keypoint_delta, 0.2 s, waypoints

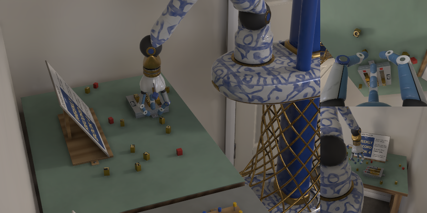R -65 922 1589, -2 100 7, -92 -4 40, 31, tips 0 -23 146, 21 12 147, -20 11 147. Base. Camera 990, -2 50 87, 100 5 0

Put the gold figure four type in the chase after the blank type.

R493499445501499510502502476t500500500i500500500m500500500
